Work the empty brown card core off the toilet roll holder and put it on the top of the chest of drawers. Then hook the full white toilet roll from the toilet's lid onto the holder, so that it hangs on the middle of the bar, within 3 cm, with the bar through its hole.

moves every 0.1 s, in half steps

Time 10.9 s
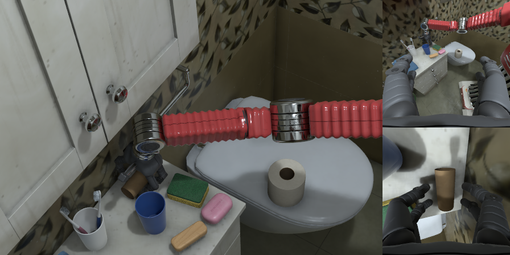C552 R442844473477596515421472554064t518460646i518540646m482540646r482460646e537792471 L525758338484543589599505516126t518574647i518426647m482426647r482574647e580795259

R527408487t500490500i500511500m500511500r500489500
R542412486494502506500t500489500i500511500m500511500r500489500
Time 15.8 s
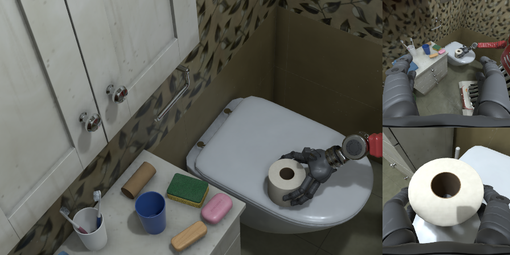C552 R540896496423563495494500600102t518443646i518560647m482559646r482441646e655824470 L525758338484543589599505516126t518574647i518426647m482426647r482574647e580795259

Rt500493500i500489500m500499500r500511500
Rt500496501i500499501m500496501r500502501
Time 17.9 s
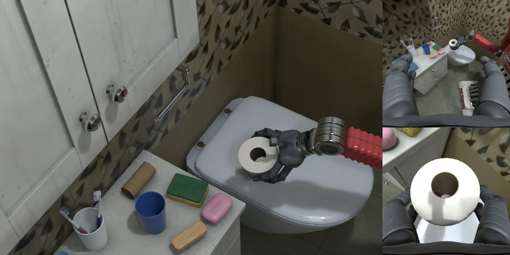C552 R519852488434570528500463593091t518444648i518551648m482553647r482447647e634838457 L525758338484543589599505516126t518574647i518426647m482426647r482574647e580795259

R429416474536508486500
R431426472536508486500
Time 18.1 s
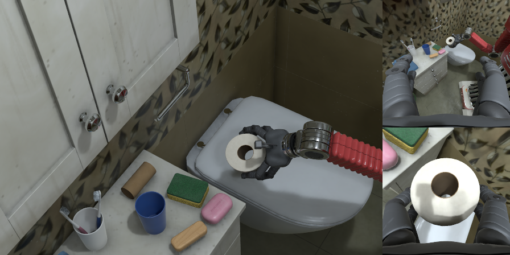C552 R513845486437569536500454589091t518444648i518551648m482553647r482447647e620841457 L525758338483543589599505516126t518574647i518426647m482426647r482574647e580795259

R431428472536508486500e373502505
R431432472536508486500e375492503
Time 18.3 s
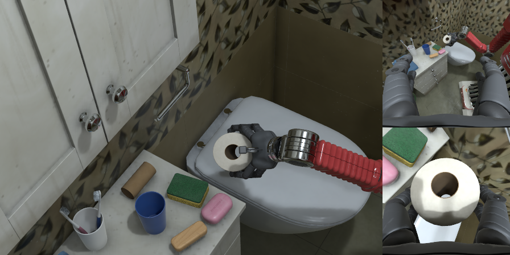C552 R504836482443566550500440580091t518444648i518551648m482553647r482447647e606841457 L525758338483543589599505516126t518574647i518426647m482426647r482574647e580795259

R430436474533508487500e381484499
R431442472535508488500
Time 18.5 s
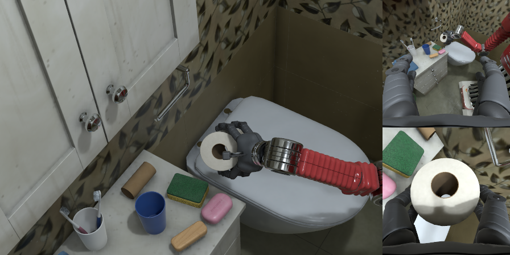C552 R498831481447563557499432573091t518444648i518551648m482552647r482447647e593840457 L525758338483543589599505516126t518574647i518426647m482426647r482574647e580795259

R431446472535508488500
R432452475534508485500
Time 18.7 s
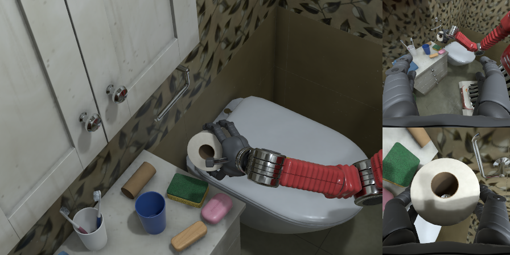C552 R489823477453555569498421562091t518444648i518551648m482552647r482447647e582837455 L525758338483543589599505516126t518574647i518426647m482426647r482574647e580795259

R429454474536508486500e411470458
R429462472536508486500e421468452
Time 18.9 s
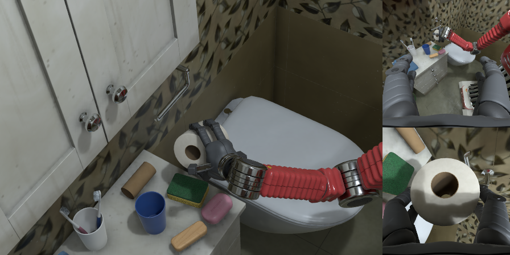C552 R483819476457550575496416553091t518444648i518551648m482552647r482447647e572834451 L525758338483543589599505516126t518574647i518426647m482426647r482574647e580795259

R432468470533508487500
R433470473535508488500
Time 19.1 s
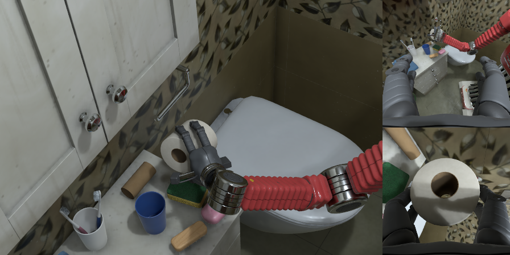C552 R476816472463542583493410542091t518444648i518551648m482552647r482447647e563830447 L525758338483543589599505516126t518574647i518426647m482426647r482574647e580794259

R432478477533506487500
R424486489531506489500
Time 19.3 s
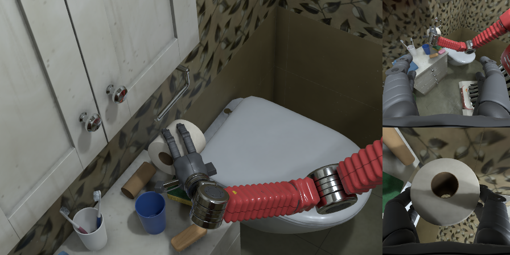C552 R467812469468530590488405527091t518444648i518551648m482552647r482447647e556825445 L525758338483543589599505516126t518574647i518426647m482426647r482574647e580795259

R418494508528506490500
R421504526519504491500
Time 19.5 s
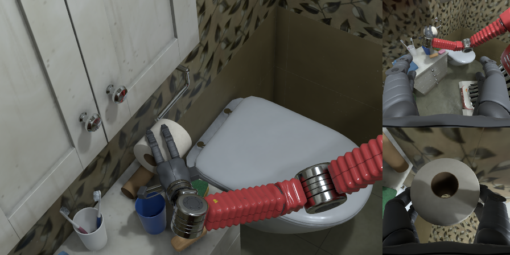C552 R458812470472521594485403517091t518444648i518551648m482552647r482447647e549819442 L525758338483543589599505516126t518574647i518426647m482426647r482574647e580794259

R429510539510500495500
R445512542504498499500
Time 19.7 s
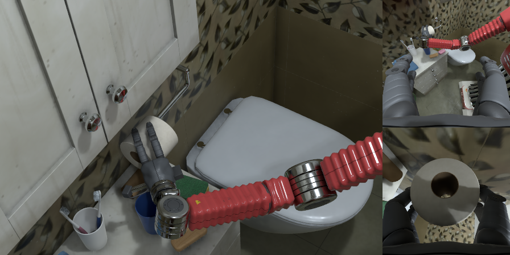C552 R450813474473517595483402513091t518444648i518551648m482552647r482447647e544813441 L525758338483543589599505516126t518574647i518426647m482426647r482574647e580794259

R462512536
R479508521
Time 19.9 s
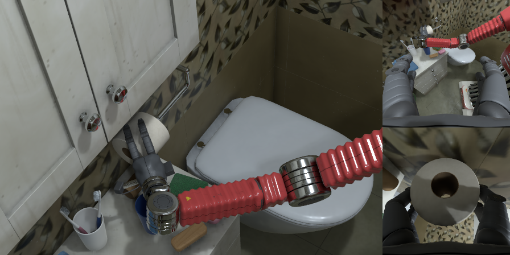C552 R446814478473516595483402512091t518444648i518551648m482552647r482447647e541810442 L525758338483543589599505516126t518574647i518426647m482426647r482574647e580794259

R493500508498500499500
hold
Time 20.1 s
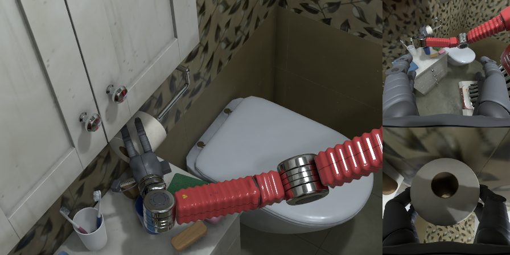C552 R444815479473516595483402512091t518444648i518551648m482552647r482447647e540809442 L525758338484543589599505516126t518574647i518426647m482426647r482574647e580795259

hold
R514500517500498500500
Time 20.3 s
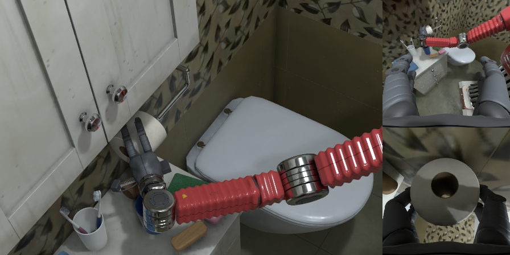C552 R444815479473517595483402512091t518444648i518551648m482552647r482447647e540809442 L525758338484543589599505516126t518574647i518426647m482426647r482574647e580794259

R523500534499498502500
R530500545499498502500
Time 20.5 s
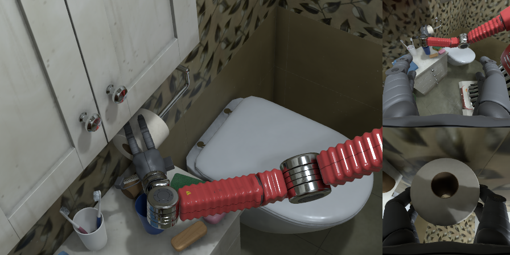C552 R446815481472517595483402512091t518444648i518551648m482552647r482447647e543812445 L525758338484543589599505516126t518574647i518426647m482426647r482574647e580795259

R532496545
R534498544
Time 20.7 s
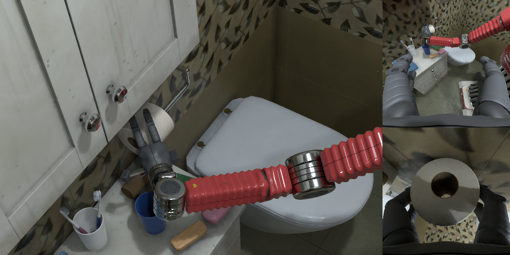C552 R450815487471517594483402512091t518444648i518551648m482552647r482447647e546815449 L525758338484543589599505516126t518574647i518426647m482426647r482574647e580794259

R534498546
R534496546
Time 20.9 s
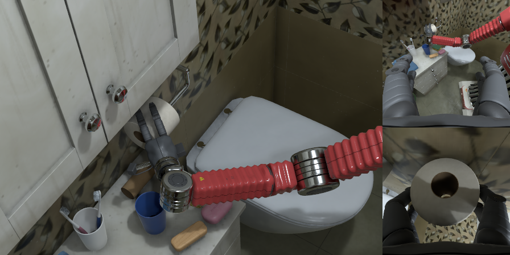C552 R453815491471517594483402512091t518444648i518551648m482552647r482447647e549818453 L525758338484543589599505516126t518574647i518426647m482426647r482574647e580794259

R534494546e528514544
R534496546
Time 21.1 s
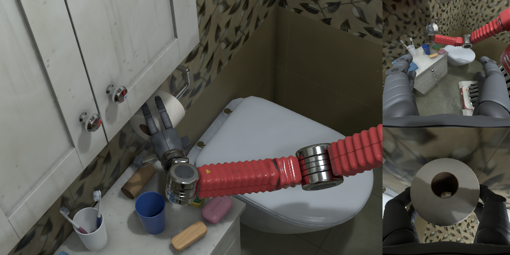C552 R457815496471517594483402512091t518444648i518551648m482552647r482447647e553819458 L525758338484543589599505516126t518574647i518426647m482426647r482574647e580795259

R532498545
R531502543
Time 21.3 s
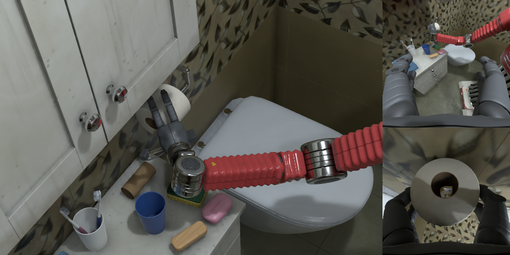C552 R460815501471517594483402512091t518444648i518551648m482552647r482447647e556821462 L525758338484543589599505516126t518574647i518426647m482426647r482574647e580795259

R528504538
R520512525
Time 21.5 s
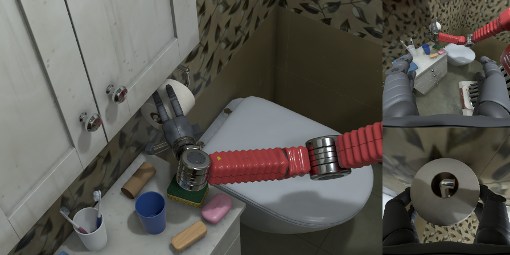C552 R463816505471517594483402512091t518444648i518551648m482552647r482447647e559822465 L525758338484543589599505516126t518574647i518426647m482426647r482574647e580795259

R510518514
R505514504
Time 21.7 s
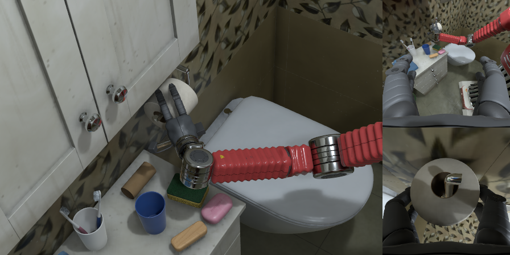C552 R464818507472517594483402512091t518444648i518551648m482552647r482447647e560823466 L525758338484543589599505516126t518574647i518426647m482426647r482574647e580795259

hold
hold
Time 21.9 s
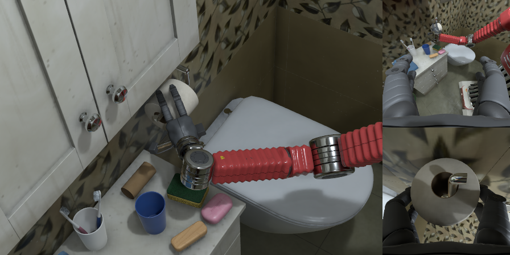C552 R464819507472516594483402512091t518445648i518551648m482553647r482447647e561823466 L525758338484543589599505516126t518574647i518426647m482426647r482574647e580794259

hold
Rt500501500i500497500m500496500r500505500
Rt500499500i500499500m500499500r500499500
Ri500501500m500501500
Rt500499500r500499500
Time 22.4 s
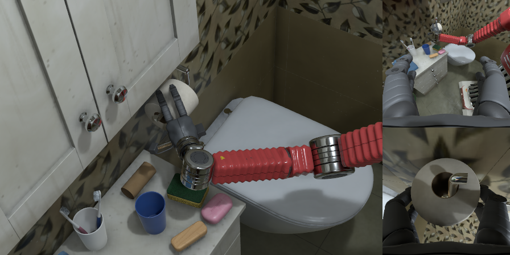C552 R464819507472516594483402512093t518444648i518553648m482554647r482446647e561823466 L525758338484543589599505516126t518574647i518426647m482426647r482574647e580795259

Rt500498500i500501500m500501500r500499500
Ri500501500r500498500
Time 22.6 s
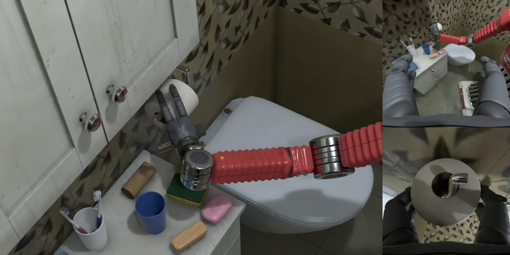C552 R464819507472517594483402512095t518443648i518554648m482555647r482445647e561823466 L525758338484543589599505516126t518574647i518426647m482426647r482574647e580795259

Rt500495500i500505500m500505500r500495500
Rt500492500i500510500m500511500r500491500
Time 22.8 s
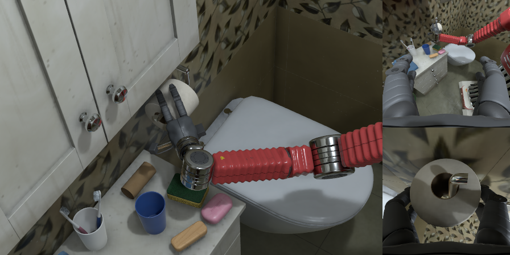C552 R464819507472517594483402512096t518442648i518554648m482555647r482444647e561823466 L525758338484543589599505516126t518574647i518426647m482426647r482574647e580795259

Rt500490499i500512499m500513499r500489499
Rt500492499i500511499m500510499r500490499
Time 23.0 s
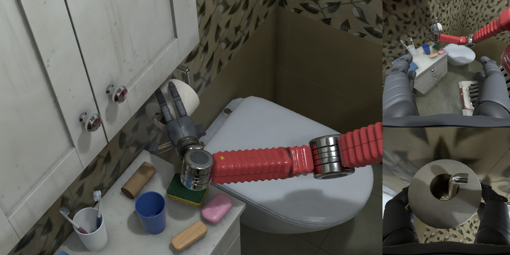C552 R464819507472517594483402512112t518435647i518563648m482565647r482437647e561823466 L525758338484543589599505516126t518574647i518426647m482426647r482574647e580795259

Rm500505500
Rr500497500
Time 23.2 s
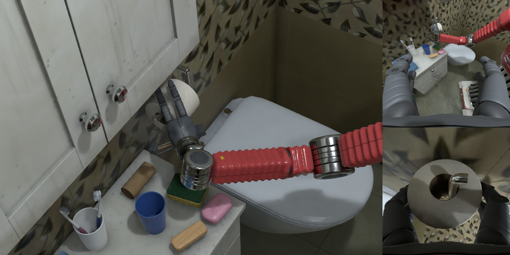C552 R464819507472517594483402512122t518431647i518568647m482570646r482432646e561823466 L525758338484543589599505516126t518574647i518426647m482426647r482574647e580794259

hold
hold
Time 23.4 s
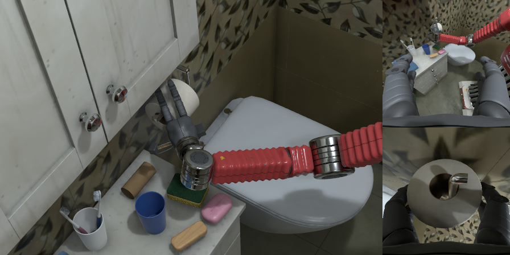C552 R464819507472517594483402512124t518430647i518569647m482570647r482430647e561823466 L525758338484543589599505516126t518574647i518426647m482426647r482574647e580794259

R505496491
R510492474
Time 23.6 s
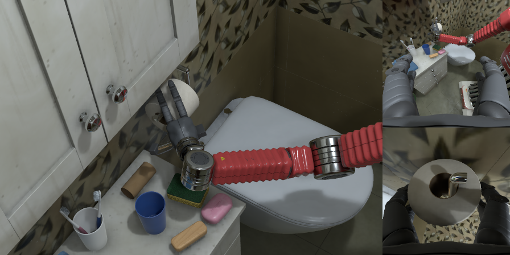C552 R465819506472517594483402512124t518430647i518569647m482570647r482430647e561823465 L525758338484543589599505516126t518574647i518426647m482426647r482574647e580794259

R514490456
R516488448
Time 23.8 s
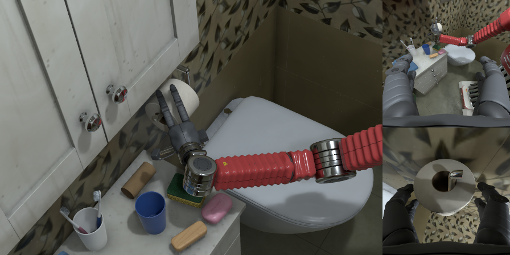C552 R466818501471517594483402512124t518430647i518569647m482570647r482430647e561824464 L525758338484543589599505516126t518574647i518426647m482426647r482574647e580794259

R522486444
R529482440
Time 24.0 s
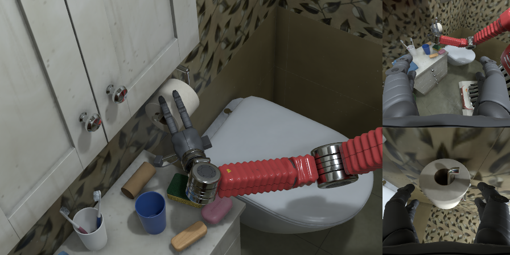C552 R468817495471517594483402512124t518430647i518569647m482570647r482430647e562825461 L525758338484543589599505516126t518574647i518426647m482426647r482574647e580794259

R535476440
R543472442
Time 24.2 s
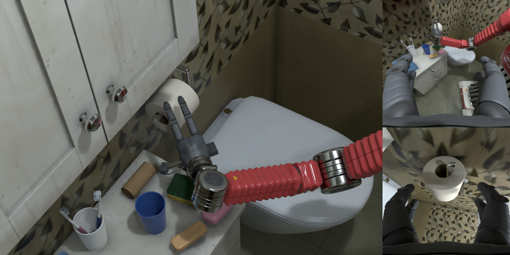C552 R472814488471517594483402512124t518430647i518569647m482570647r482430647e563827459 L525758338484543589599505516126t518574647i518426647m482426647r482574647e580795259

R541472454e517518472
R533478466e516516469
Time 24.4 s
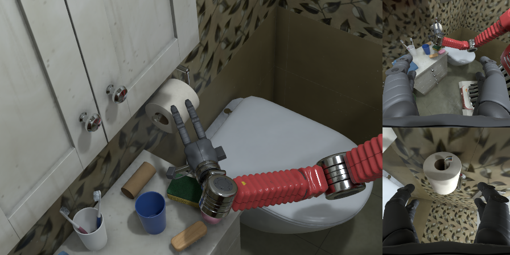C552 R477812483471517594483402512124t518430647i518569647m482570647r482430647e565829456 L525758338484543589599505516126t518574647i518426647m482426647r482574647e580795259

R521484479
R511492493
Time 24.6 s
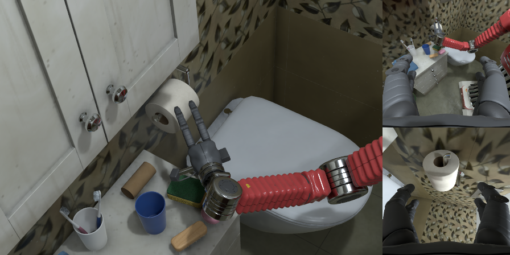C552 R478810482471517594483402512124t518430647i518569647m482570647r482430647e566830454 L525758338484543589599505516126t518574647i518426647m482426647r482574647e580794259

hold
hold
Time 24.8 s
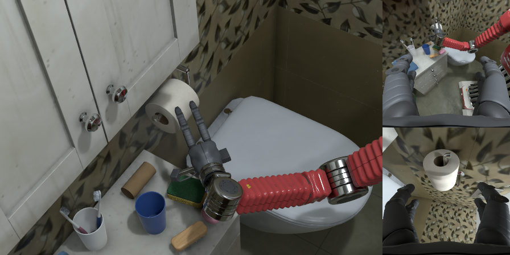C552 R478811481472517594483402512124t518430647i518569647m482570647r482430647e566830454 L525758338484543589599505516126t518574647i518426647m482426647r482574647e580794259

hold
hold
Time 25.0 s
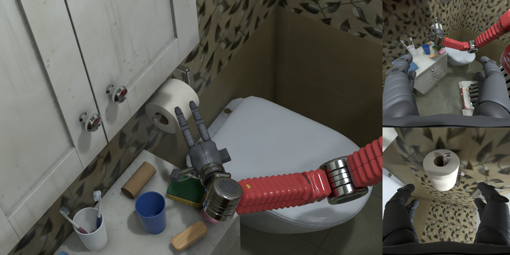C552 R478811481472517594483402512124t518430647i518569647m482570647r482430647e566830453 L525758338484543589599505516126t518574647i518426647m482426647r482574647e580794259

hold
hold
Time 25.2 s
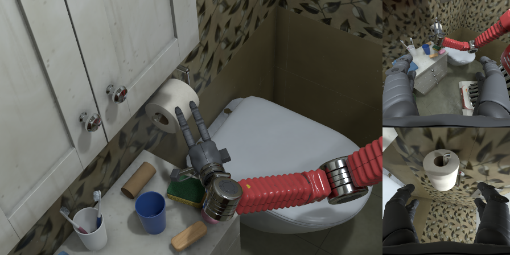C552 R478811481472517594483402512124t518430647i518569647m482570647r482430647e566830454 L525758338484543589599505516126t518574647i518426647m482426647r482574647e580794259

hold
hold
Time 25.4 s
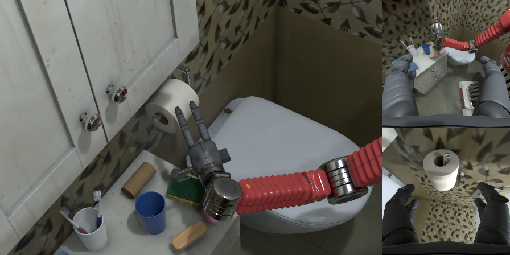C552 R478811481472517594483402512124t518430647i518569647m482570647r482430647e566830454 L525758338484543589599505516126t518574647i518426647m482426647r482574647e580794259

done
